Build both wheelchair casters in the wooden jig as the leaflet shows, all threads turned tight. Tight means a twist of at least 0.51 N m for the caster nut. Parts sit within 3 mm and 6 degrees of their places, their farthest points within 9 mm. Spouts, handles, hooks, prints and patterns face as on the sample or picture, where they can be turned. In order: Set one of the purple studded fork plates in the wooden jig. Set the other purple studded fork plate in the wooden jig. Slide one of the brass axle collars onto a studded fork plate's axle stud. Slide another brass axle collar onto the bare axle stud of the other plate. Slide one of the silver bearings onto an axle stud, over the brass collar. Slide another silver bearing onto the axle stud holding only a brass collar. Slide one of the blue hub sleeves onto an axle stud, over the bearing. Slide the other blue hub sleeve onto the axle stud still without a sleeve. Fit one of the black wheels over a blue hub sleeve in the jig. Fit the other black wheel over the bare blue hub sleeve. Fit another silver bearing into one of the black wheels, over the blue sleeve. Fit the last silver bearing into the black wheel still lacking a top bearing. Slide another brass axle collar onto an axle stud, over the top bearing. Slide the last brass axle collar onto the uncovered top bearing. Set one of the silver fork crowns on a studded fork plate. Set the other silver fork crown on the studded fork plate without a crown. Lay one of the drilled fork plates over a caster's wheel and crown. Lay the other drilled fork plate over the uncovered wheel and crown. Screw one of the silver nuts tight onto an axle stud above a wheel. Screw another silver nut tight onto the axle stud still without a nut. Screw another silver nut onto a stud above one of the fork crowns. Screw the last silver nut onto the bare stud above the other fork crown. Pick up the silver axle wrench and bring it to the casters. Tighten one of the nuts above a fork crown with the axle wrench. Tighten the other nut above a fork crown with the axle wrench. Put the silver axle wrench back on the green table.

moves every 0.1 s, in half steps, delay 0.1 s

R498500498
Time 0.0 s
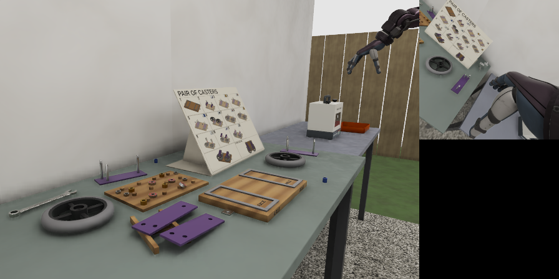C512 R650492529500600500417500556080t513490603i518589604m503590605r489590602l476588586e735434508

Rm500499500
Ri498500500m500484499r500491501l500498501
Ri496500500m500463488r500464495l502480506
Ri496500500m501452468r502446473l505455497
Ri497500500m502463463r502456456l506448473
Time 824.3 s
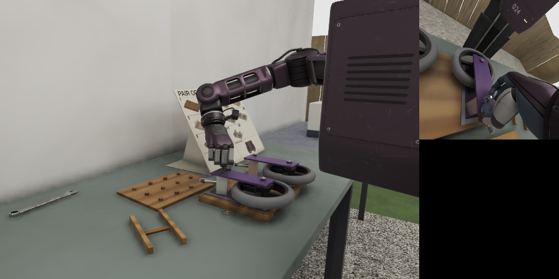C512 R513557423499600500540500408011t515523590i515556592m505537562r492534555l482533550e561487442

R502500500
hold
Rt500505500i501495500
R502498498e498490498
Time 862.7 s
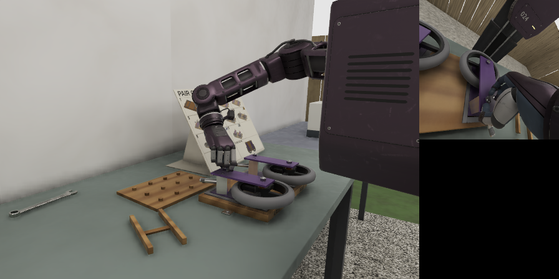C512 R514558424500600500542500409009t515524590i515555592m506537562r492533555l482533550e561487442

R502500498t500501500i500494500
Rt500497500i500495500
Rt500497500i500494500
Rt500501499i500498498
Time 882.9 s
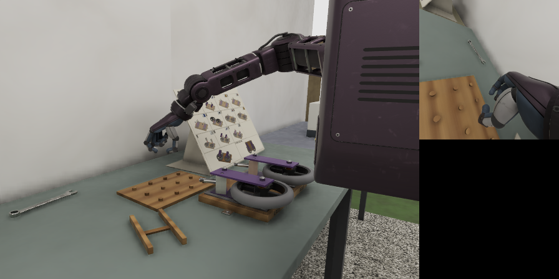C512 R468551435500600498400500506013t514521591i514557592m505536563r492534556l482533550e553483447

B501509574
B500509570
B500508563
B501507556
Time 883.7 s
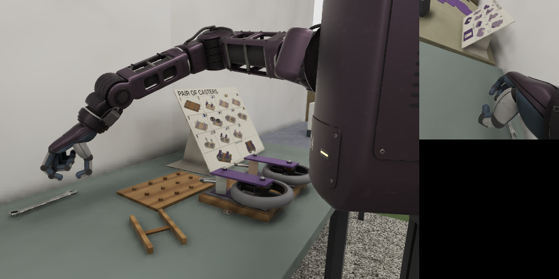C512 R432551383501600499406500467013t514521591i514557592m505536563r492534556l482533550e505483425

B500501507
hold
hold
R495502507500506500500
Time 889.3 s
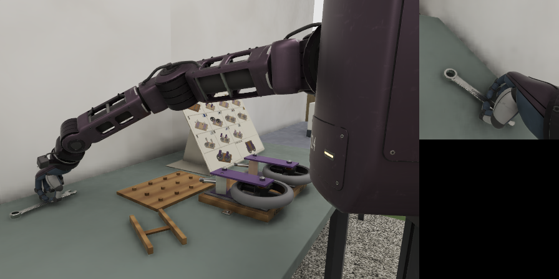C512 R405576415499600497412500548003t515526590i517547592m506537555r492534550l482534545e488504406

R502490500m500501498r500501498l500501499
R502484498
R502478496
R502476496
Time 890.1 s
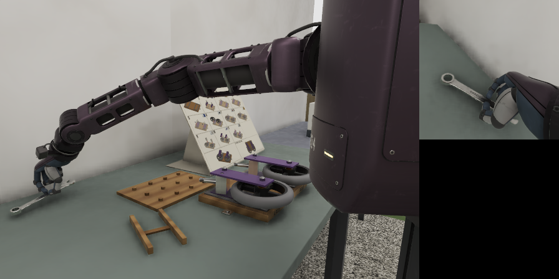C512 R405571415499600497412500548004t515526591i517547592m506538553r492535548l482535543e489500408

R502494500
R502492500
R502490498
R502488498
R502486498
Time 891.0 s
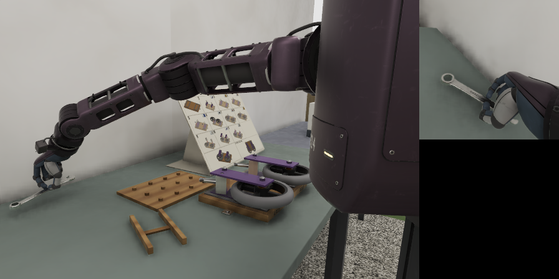C512 R405568415499600497412500548004t515526591i517547592m506538553r492536547l482536543e489499409

R514494495
R527492490
R547486484500498500500
R564482478500496500500
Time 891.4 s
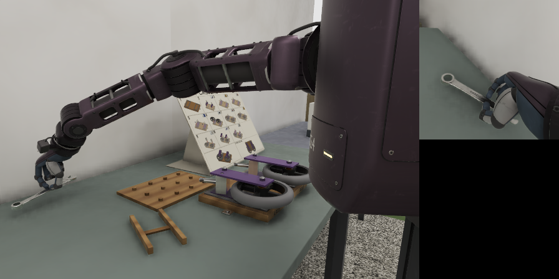C512 R407568415499600497412500548004t515526591i517547592m506538553r492536547l482536543e491497412

R576478475500494500500
R582478475500494500500t501508497i499494497
R584480472500496500500
R584480472500496500500
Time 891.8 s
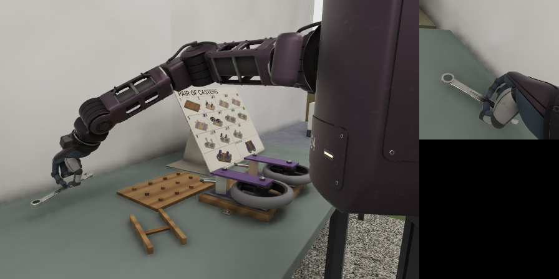C512 R421564410498600497410500545004t515526591i517547592m506538553r492536547l482536543e501491423

R582480473500494500500
R580480475500494498500
R570482478500496498500
R557486481500496498500e534492517
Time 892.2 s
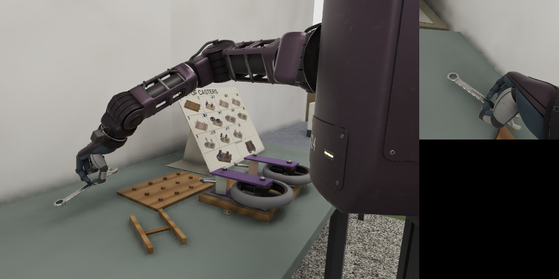C512 R440560404498600497409499541004t515526591i515547592m506538553r492536547l482536543e515490432

R531492487
hold
hold
hold
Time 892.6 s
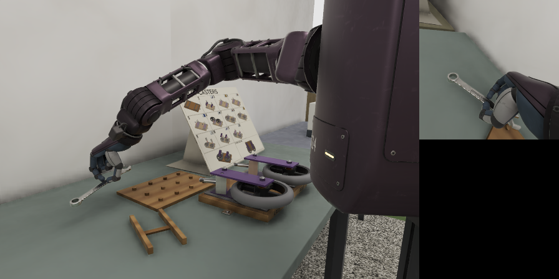C512 R445558402498600497408499540004t515526591i515547592m506538553r492536547l482536543e517488433

R502498498
R502494498
R502484498e502488502
R502472498e500472500
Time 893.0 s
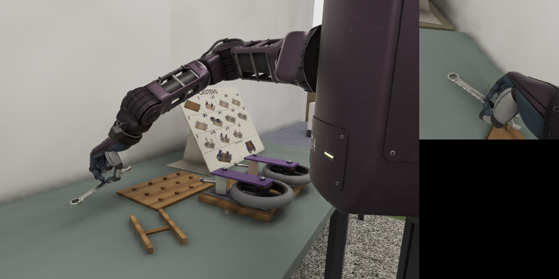C512 R445558403499600497408500540004t515526591i515547592m506538553r492536547l482536543e518488433

R500458498e500458500
R500448498e504454502
R502446498e506456503
R502450498e504456502
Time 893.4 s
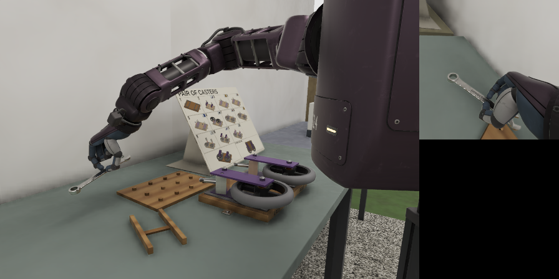C512 R445550403499600497408500540004t515526591i515547592m506538553r492536547l482536543e518481433

R502456498e502460502
R500458498e500460500
R502458498e500460500
R500456498e500454500
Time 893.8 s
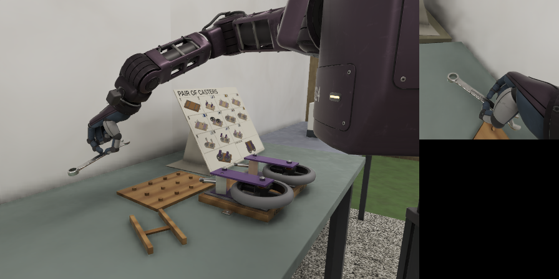C512 R445541403499600497408500540004t515526591i515547592m506538553r492536547l482536543e518472433

R502454498t500508496e502456502
R502454498e502456502
R502452498e502454502
R500456498e500454500
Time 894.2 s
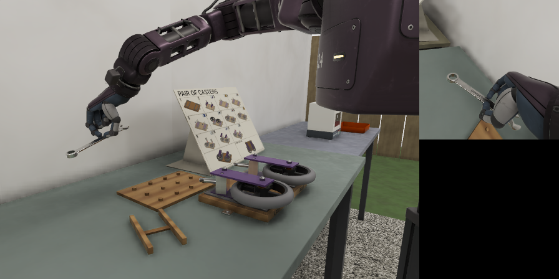C512 R445531403499600497408500540004t515526591i515547592m506538553r492536547l482536543e518463433

R500468498e498460500
R502484498e500476500
R502494498
hold
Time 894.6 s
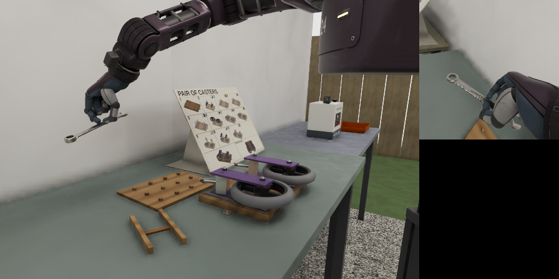C512 R445525403499600497408500540004t515526591i515547592m506538553r492536547l482536543e517455433

hold
hold
hold
B498498503
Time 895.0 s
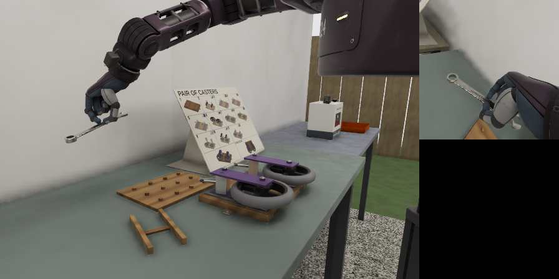C512 R445525403499600497408500540004t515526591i515547592m506538553r492536547l482536543e518455433

B492494509
B485489517
B479483524
B473477531
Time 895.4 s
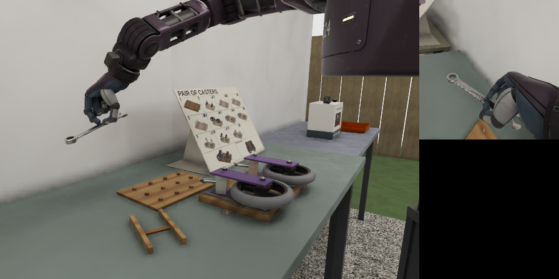C512 R447525401499600497407500537004t515526591i515547592m506538553r492536547l482536543e519455435

B467472538
Rt499508496 B462468544
B458464548
B454461553
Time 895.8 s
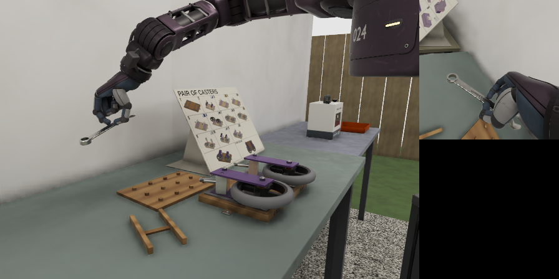C512 R453525399499600497404500527004t515526591i515547592m506538553r492536547l482536543e521455439

B452458557
B450456559
B449455560
B448454561
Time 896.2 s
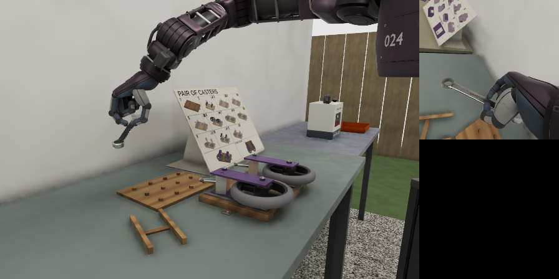C512 R464525396500600497400500510004t513526591i515547593m506538553r492536547l482536543e523455447

B448455561
B450457559
B452459556
B455461552
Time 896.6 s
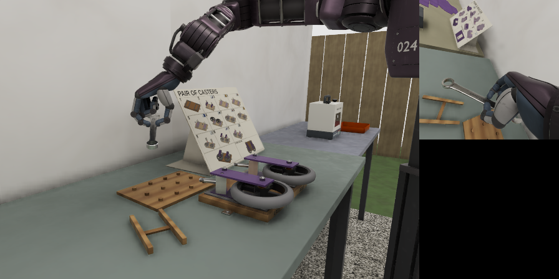C512 R477525394500600497401500489004t513526591i515547593m506538553r492536547l482536543e524455457

B459465547
B464469542
B469473536
B474478530
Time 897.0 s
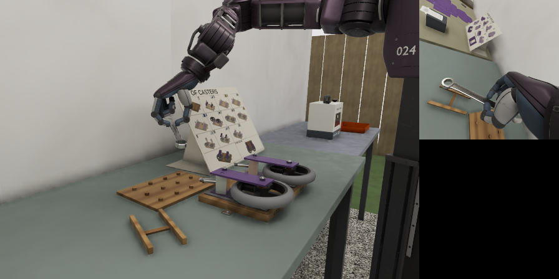C512 R485525395501600497403500477004t513526591i515547593m506538553r492536547l482536543e524455463

B480484523
B487490515
B494495507
hold
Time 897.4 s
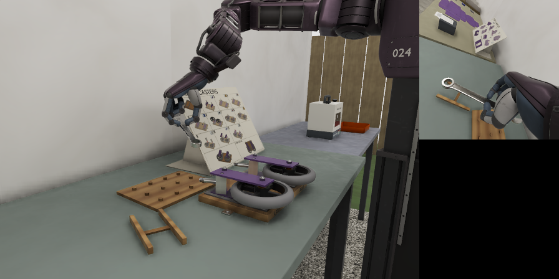C512 R490525396501600497405500469004t513526591i515547593m506538553r492536547l482536543e523455466

hold
hold
hold
hold
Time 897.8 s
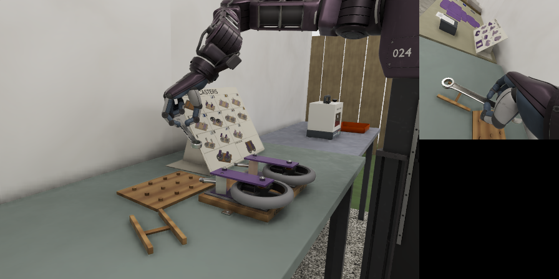C512 R489525395501600497405500469004t513526591i515547593m506538553r492536547l482536543e523455466

hold
hold
R510504501
R520512504500498500500e503514510
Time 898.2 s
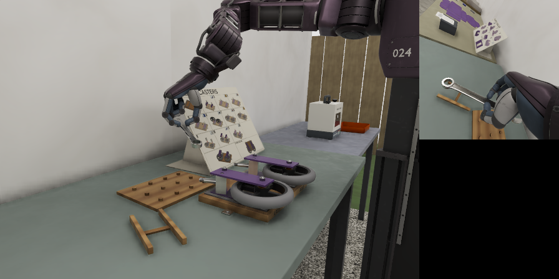C512 R489525396501600497405500469004t513526591i515547593m506538553r492536547l482536543e523455466

R535522509500496500500e506526518
R547532514500494500500
R558538517500494500500
R564542518500494500500
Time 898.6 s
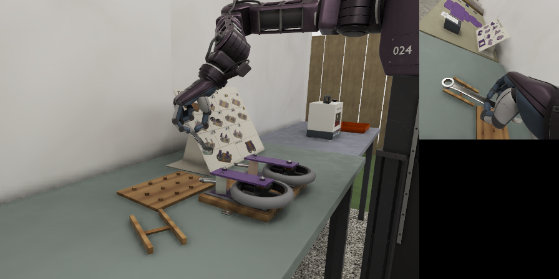C512 R495529397501600497406500467004t513526591i515547593m506538553r492536547l482536543e524459469

R566544518500494500500
R566546520500492500500
R566544520500492500500
R566544518500492498500
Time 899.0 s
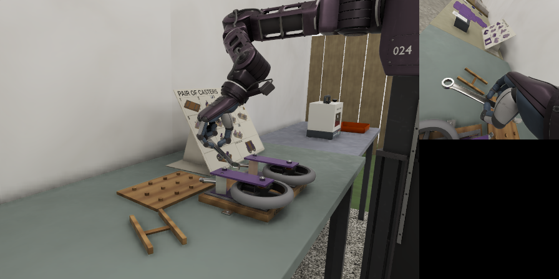C512 R508539402501600497407500463004t513526591i515547593m506538553r492536547l482536543e526464473

R564544518500494498500
R562542519500494500500
R554538515500494500500t502508496
R541528510
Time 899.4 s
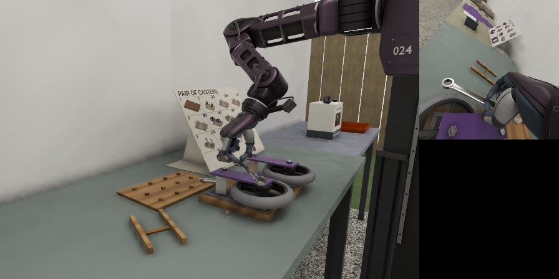C512 R521548406501600497409500458004t513526591i515547593m506538553r492536547l482536543e528470474

R525516506500498500500
hold
hold
hold
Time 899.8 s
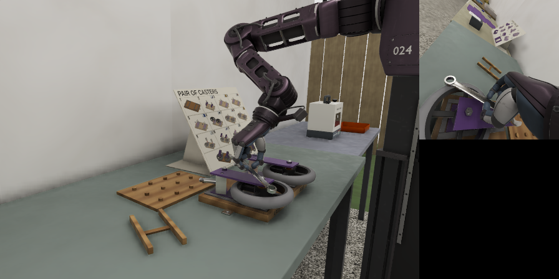C512 R527552407501600497410500456004t514526591i515547593m506538553r492536547l482536543e528473474

hold
hold
R500500498
hold
hold
R502500500
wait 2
R502502498498500498500
R500504498495500494500
